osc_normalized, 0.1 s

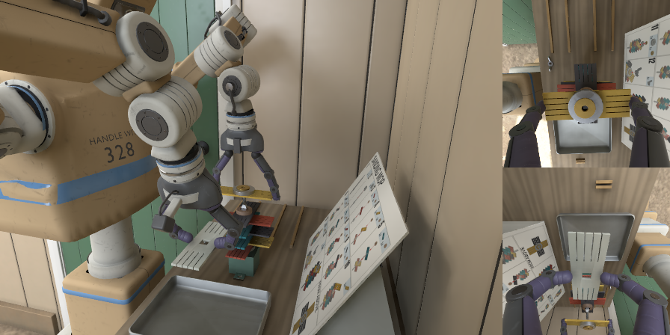R 332 -193 192, 2 34 -94, -100 6 0, 37, tips 0 -27 130, 0 27 130. L 333 37 197, 0 11 -99, 100 -1 0, 125, tips 0 73 147, 0 -69 147. Base. Camera 522 -631 465, -24 93 -29, 97 25 0

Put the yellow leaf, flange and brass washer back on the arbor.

[0.000, 0.000, 0.000, 0.000, 0.000, 0.000, 0.65, 0.000, 0.000, 0.000, 0.000, 0.000, 0.000, 0.003, 0.001, -0.027, 0.000, 0.000, 0.000, -0.75, 0.000, 0.000, 0.000, 0.000, 0.000, 0.000, 0.000, 0.000, 0.000]
